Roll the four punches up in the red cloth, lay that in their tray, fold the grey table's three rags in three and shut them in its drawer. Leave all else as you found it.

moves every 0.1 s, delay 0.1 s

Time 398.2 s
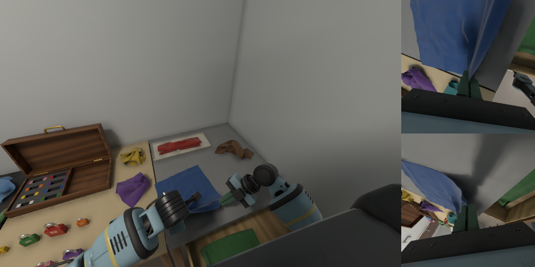C537 R521647327436577496563549439003e594623266 L476650314488594532534534412002e418614256 E483537

R508511481501497498500 L507512481496500499500
R506510483501498498500 L506510484497500499500
R504507489501499498500 L504507489497500499500
R503504494 L502503494
R502502497500499499500 L501501498
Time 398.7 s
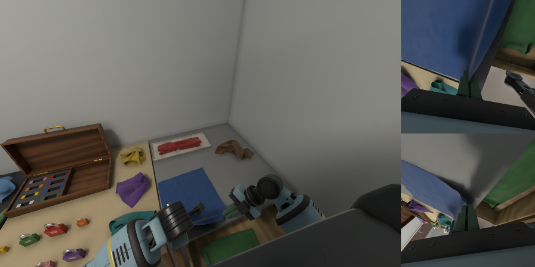C537 R524652319439579496567548443003e599623258 L479655306489596526535528411002e420617252 E483537

hold
hold
hold
R499498502499501500500 L500499501
R499496503497503499500 L499498502499499499500
R498492505494506498500 L499495504497499498500
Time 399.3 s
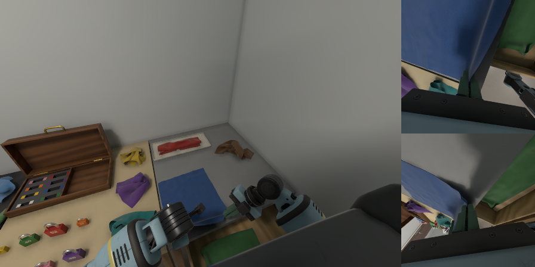C537 R524652319440580495567547442003e599622258 L479655306489596526535528411002e420618252 E483537

R496489508491508497500 L499492505495499498500
R495486511490510497500 L499490507494498497500
R495486511489512496500 L498490508493498497500
R494487512489513496500 L497491508494499497500
R494489513489513496500 L497492507494500498500
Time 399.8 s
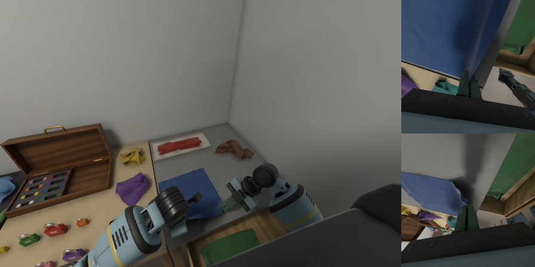C537 R522645324443582492557532424002e594623265 L478650309494599516539517409002e421616255 E483537

R494491513489514496500 L496493508494500498500
R494493513490514495500 L496494510494500498500
R493494514490514495500e489497518 L496495509494500497500e498491510
R493495514490514495500e494494520 L495495510495500497500e495489512
R494496515490514496500e494494519 L495497510495500498500e496489511
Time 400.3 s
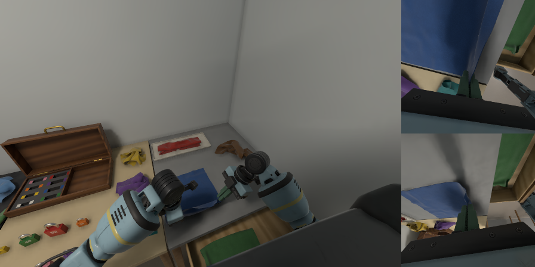C537 R518641331447584489536511407002e587623275 L476647314498600505539505408002e422612260 E483537

R494498514490514496500e494494518 L495498510494500498500e497489511
R493498514491514495500e495492519 L496498510494500497500e498488511
R494500515491514495500e493493517 L495499510494500497500e498489511
R494501515491514495500 L495500511495500498500e498489510
R494502514491514495500 L495501511495500498500e499489510
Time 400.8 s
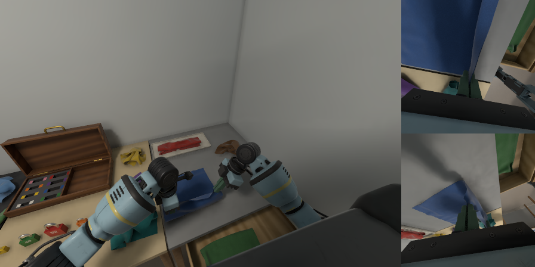C537 R515640339451586487511492401003e584619285 L473646319503600494539494408002e420606266 E483537

R493503513492514495500 L496501510495500497500
R494505513492514495500 L495503510494500497500
R494506513491514495500 L495504510494500498500
R494506514492515495500 L495504510495500498500
R494508512492515495500 L496505509495500498500
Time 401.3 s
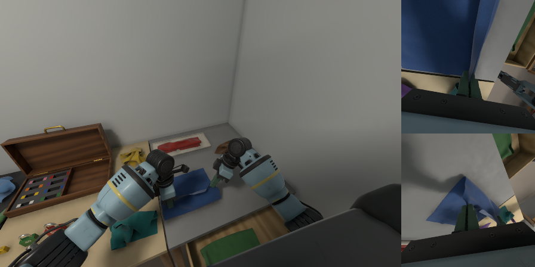C537 R512643346455588485484475405003e575618291 L471647325507598484538483409002e422601270 E483537

R495509511492515495500 L496507508494500497500
R495510511492515494500 L496507509494500497500
R495511511492515494500 L497508509495500498500
R495512510492514494500 L497509507495500498500
R496513509493514494500 L497509506495500498500
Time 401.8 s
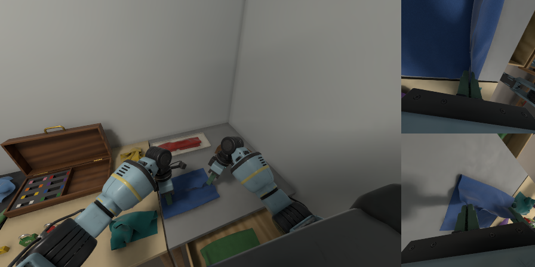C537 R509648352460590483455465418003e567616295 L469651329511596474537471412002e426598274 E483537

R497513507494514495500e485499502 L497508506495500498500
R497511506494513496500e486500501 L498508504495500498500
R498508504496509497500 L498505503
R499505502498505498500 L499504501498500499500
hold
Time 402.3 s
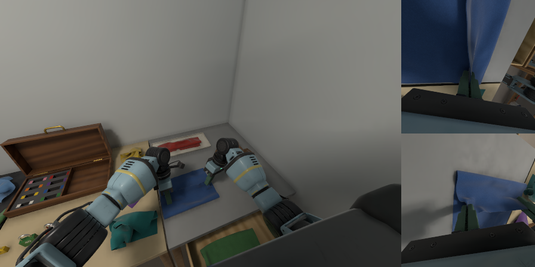C537 R507654355463591482437461433003e561615296 L468655331514593466536463414002e432593278 E483537

hold
hold
hold
R500501500499500500526 L500500500500500500526
hold
hold
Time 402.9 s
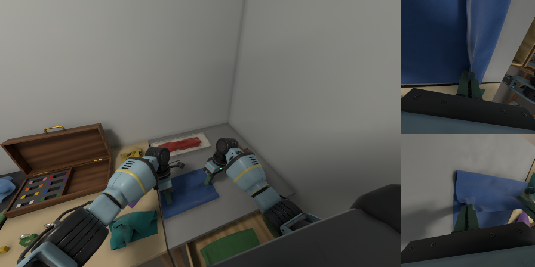C537 R507654355463591481436460434011e560615296 L468655331515593466536463414010e433593278 E483537

R500499500
hold
R501500501 L499500501
R502500501 L499500503
R505500502 L498500506501499501500
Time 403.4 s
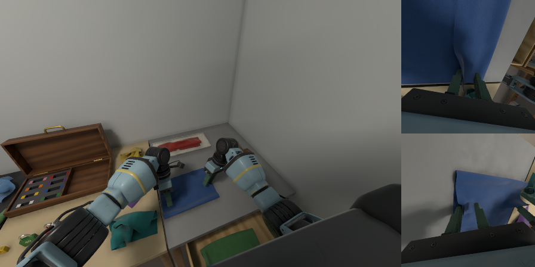C537 R507654355463591481436460434029e560615297 L468656331515593466536462414028e433593279 E483537

R509500504 L496500510502499502500
R511500505 L494500513504500502500
R511499505 L493499515506500502500
R510500504 L493499516506500503500
R510500504 L494499515506500503500
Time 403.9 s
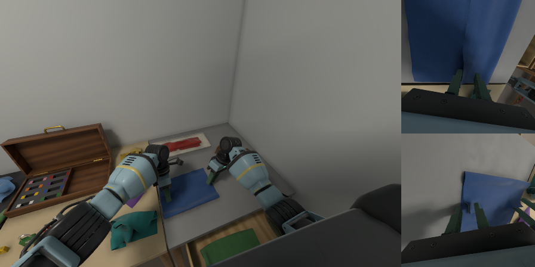C537 R512654357463591481436460434029e562614297 L466655337513595471537468413028e434590280 E483537

R507500503 L497500511505500502500
R504500502 L497500506503500501500
L498500502
R501499500 L499500501
hold
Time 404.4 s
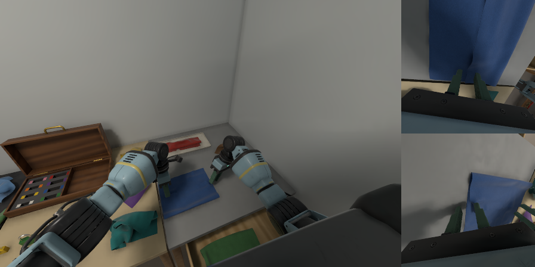C537 R515654359463591481436460434029e564614298 L464655342510597477538475411028e435588282 E483537

hold
R499500501501498499507 L500499500501500500508
R499500502502497499500 L499499501
R498498503504494499500 L497499503502500501500
R497497505506490498500 L498498505504500502500
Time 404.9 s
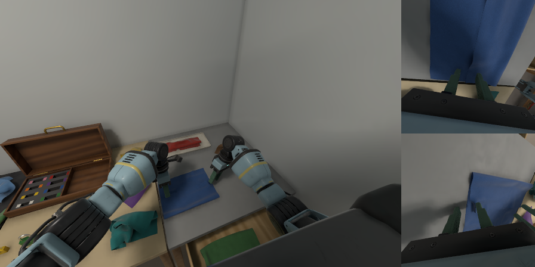C537 R515654359464592481437462432036e564614298 L463655342509597478538476411036e435588281 E483537

R496495507508487497500 L497497506505500502500
R496495508509486497500 L496497506504500502500
R496495508510485497500 L495497506504500502500
R497496508509485497500 L496496507505500502500
R497495508509486497500 L496496506505500502500
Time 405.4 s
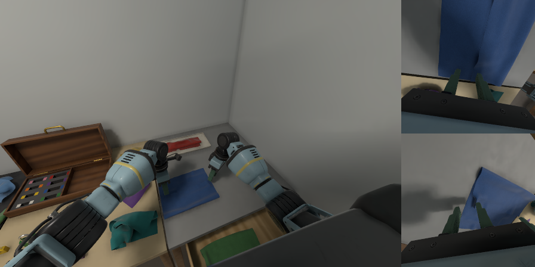C537 R513651363473595488454476415036e563611301 L461654345506599486539485409036e432589281 E483537

R496495509509486497500 L496497506505500502500
R495497509508485497500 L495498506505500502500
R494498509508485497500 L495498507505501502500
R493500508507485497500 L495499507504501502500
R493500509506484496500 L495500507504500502500
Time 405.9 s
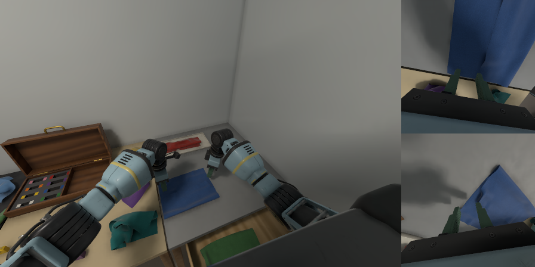C537 R511649367481598497478492403036e562608305 L459652349502600495539495408036e429590280 E483537

R492501510506484496500 L495500507505499502500
R492502510506485496500 L495500506505500502500
R492503509506485496500 L494501506505500502500
R492502510506484495500 L495501507505500502500
R492502510506484495500e494491507 L495500507505500502500
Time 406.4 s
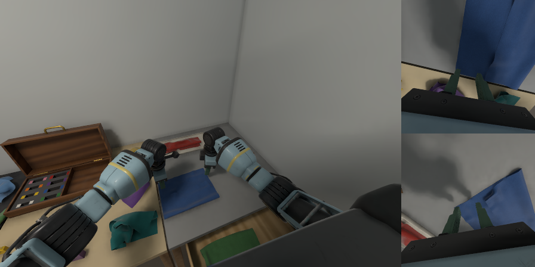C537 R506650372488599504507504400036e558604308 L456652352498600504539504408036e427590279 E483537

R492501510506485496500e495491507 L495500506505500502500
R493502509506486496500 L495501506504500502500
R493501508505487497500 L496500505503500501500
R496501505503491498500 L497499504503500501500
R498500503502496499500 L498500502
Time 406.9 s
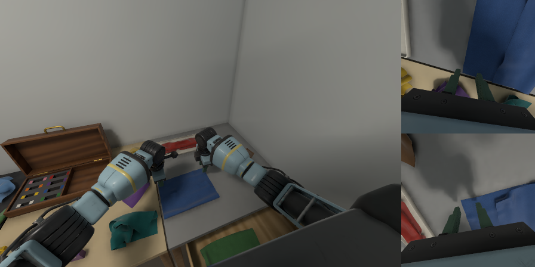C537 R502651377494599512535513407036e555600311 L454652356495599512539513409036e425591279 E483537

R499501501501498499500 L500500501
hold
hold
hold
R500500500499500500500 L500501500
R500501500498500500500 L500502500498500499500
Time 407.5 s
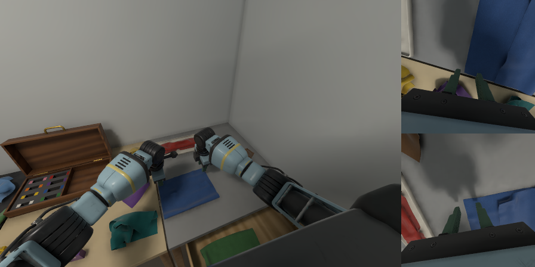C537 R502651378495599513539514409036e554599312 L453652356494599513539514409036e425591278 E483537

R500504501496500499500 L500504500496500498500
R500506502494501498500 L500506500494500498500
R500507502493501497500 L499509500493500497500
R501509501494500497500 L500510499493500497500
R501509501496500498500 L500509499496500498500
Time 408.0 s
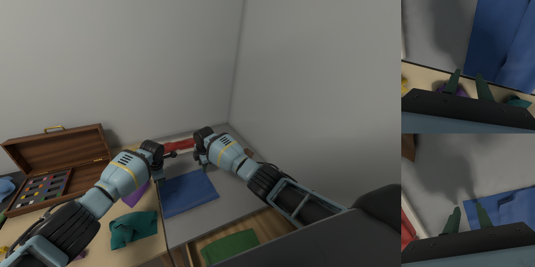C537 R502654379498600505539505408036e548595314 L453655356498600505539505408036e430588281 E483537

R501508500497500499500 L500508500498500499500
R500506500 L500506500
L500504500
R500501500
hold
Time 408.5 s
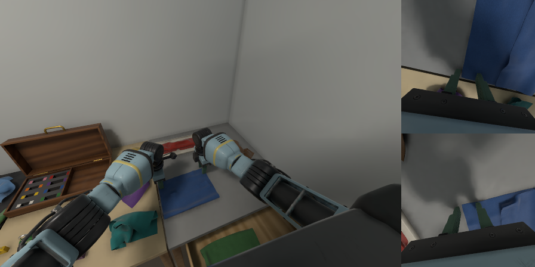C537 R502657379500600500539500408036e544592315 L453659356500600500539500408036e435586282 E483537

hold
R500501500 L500501500
R500502500 L500502500
R500503500 L500503500
R500504501 L500504500
R500504501 L500504500
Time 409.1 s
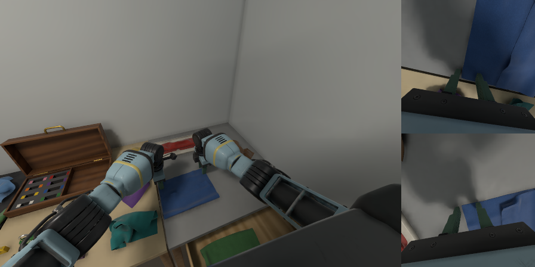C537 R502658379500600500539500408036e544593315 L453660356500600500539500408036e435586282 E483537

R500504500 L499504500
hold
hold
hold
hold
R500504500500500501497 L500504500500500500497
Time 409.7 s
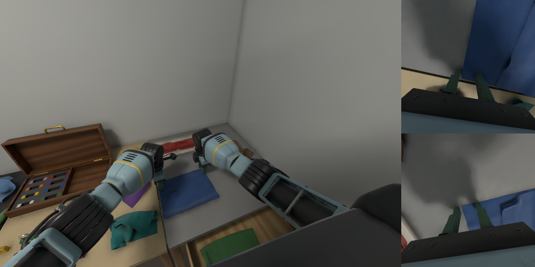C537 R502658379500600500539500408036e542592315 L453660356500600500539500408036e436586283 E483537

R500503499
R501503499501500500497 L500503499
R501502499 L500503499501500500497
R501502499500500500497
R501503499 L500503499500500500497
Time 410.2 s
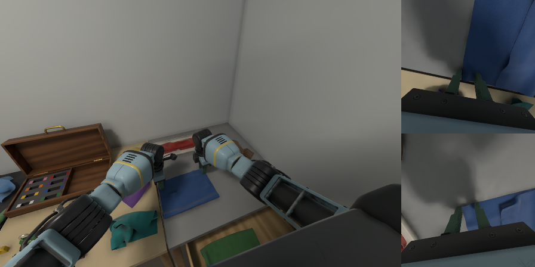C537 R502658378500600500539500408030e544593315 L453660355500600500539500408030e435587282 E483537

R501503499500500500497
L500503498500500501497
R501504498500500500497
L500504498500500500497
R501504498500500500497 L501504498
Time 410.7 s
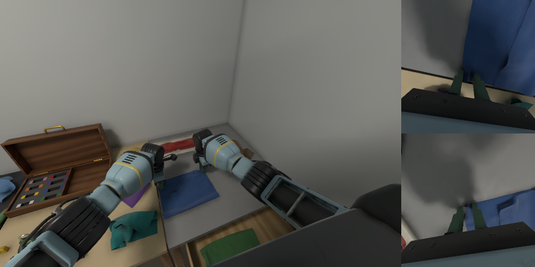C537 R502658378500600500539500408021e545594314 L454660355500600500538500408024e434587282 E483537

R501504498 L501504498500500500497
R501504498500500500497 L500504498
R502504497 L500504498500499500497
R502504498500500500497
R502504498 L500504498500500500497
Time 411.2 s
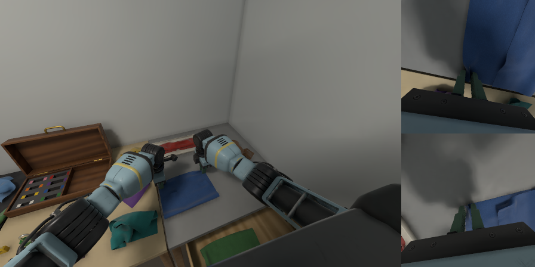C537 R502658377500600501539501408014e546595314 L454660354500600500539500408014e433588282 E483537

R501504498499500500497
L500504498500500500497
R501504498500500500497
L500504498
R502504498 L501504497
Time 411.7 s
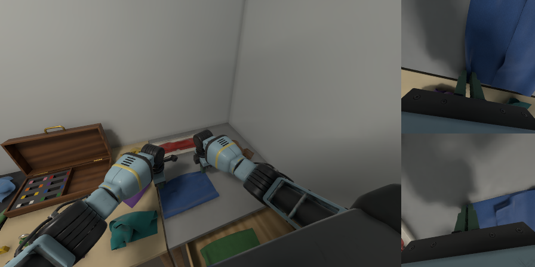C537 R503658377500600500539500408003e547596313 L454660354500600501539501408010e432589281 E483537

R502504497 L501504497
hold
L500504498
hold
hold
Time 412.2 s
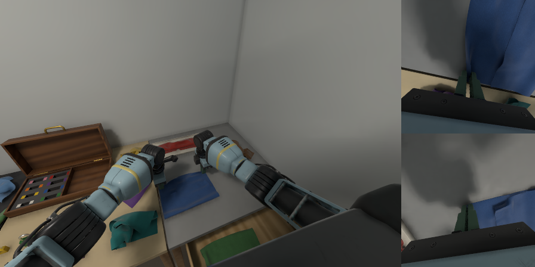C537 R503658376499600501539501408003e548597313 L454660353500600501539501408009e432590280 E483537

R501504499499500500497 L500504499500500500497
L500504499500500500504
L500504499500500500504
R501504499500500500504
hold
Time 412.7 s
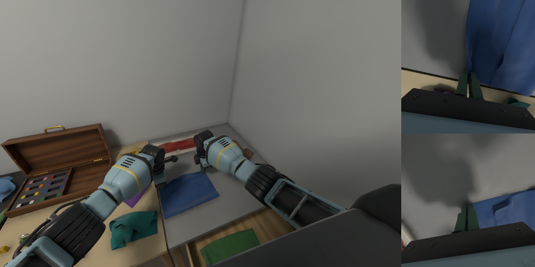C537 R503658376499600500539500408002e548596313 L455660353500600501538501408006e431590280 E483537

hold
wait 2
R502502498 L500503499
R502500498502501500500 L500501498502499501500
R502495497505501501500 L501496496505499502500
R502490495507500502500 L501490494507500503504
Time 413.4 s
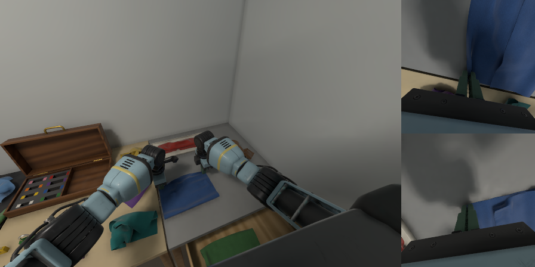C537 R503658375499600503538503408003e549598312 L455659352499600503539503408003e430591279 E483537

R502487493509500504500 L502487492508500504504
R503488491509500504500 L503487491509500504500
R505489490509500504500 L505489489510500504500
R505490490510500504500 L505490489510500504500
R505492489510500504500 L505492488510500504500
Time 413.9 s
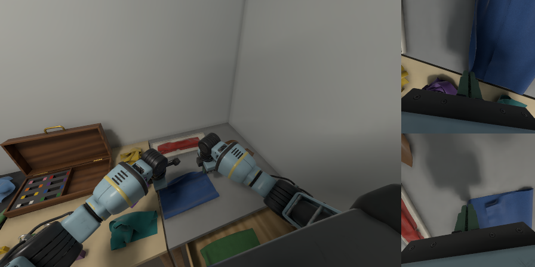C537 R505651371492598520537521410002e562606307 L456652348492598520538522410003e419597273 E483537

R505493488510500504500 L505493488510500504500
R505495487510500504500 L506495486510500504500
R505497486510500504500 L506496486509500504500
R505498486510500505500 L506498486509500504500
R506499486510500505500 L506500486510500505500
